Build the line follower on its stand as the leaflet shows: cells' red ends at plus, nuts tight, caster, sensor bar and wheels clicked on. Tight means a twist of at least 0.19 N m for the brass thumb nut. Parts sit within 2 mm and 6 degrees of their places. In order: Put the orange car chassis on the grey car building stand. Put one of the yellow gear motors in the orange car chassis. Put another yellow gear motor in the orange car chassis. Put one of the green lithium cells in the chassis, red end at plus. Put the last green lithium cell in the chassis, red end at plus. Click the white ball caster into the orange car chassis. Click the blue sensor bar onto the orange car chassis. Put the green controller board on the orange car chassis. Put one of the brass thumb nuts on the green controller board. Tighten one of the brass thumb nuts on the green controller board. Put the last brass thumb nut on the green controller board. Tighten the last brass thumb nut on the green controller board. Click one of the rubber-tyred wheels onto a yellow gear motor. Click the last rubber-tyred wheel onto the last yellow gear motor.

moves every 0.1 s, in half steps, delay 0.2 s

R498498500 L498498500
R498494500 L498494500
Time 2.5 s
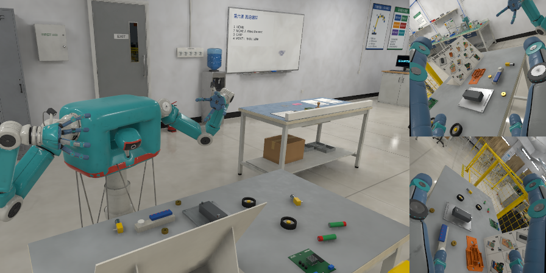C517 R405574490593512535535505406126t500427623i572500623m500572623r428500623e330633484 L509570602459509409413465535126t500573623i573500623m500427623r427500623e504628675

R498484500e506490499 L498484500e500488500
R500472502e510480500 L500472502e498474502
R500462502e511470502 L500462502e496464503
R498454500e508462500 L498454502e498456502
R498446500e507454494 L498446500e502450502
R500444500e507452493 L498444500e504450501
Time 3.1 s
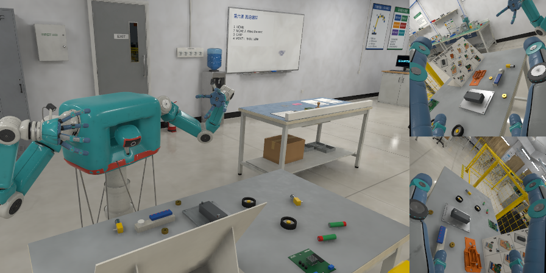C517 R405566490593512535535505406126t500427623i572500623m500572623r428500623e332627484 L509562602459509409413465535126t500573623i573500623m500427623r427500623e504620675

R500448500e507454494 L500448500e504452499
R498452500e504458497 L500452500e500456500
R498458502e502462502 L500458500e498460500
R498458502e502462502 L498458500e498460502
R500458502e504462501 L498458500e498460500
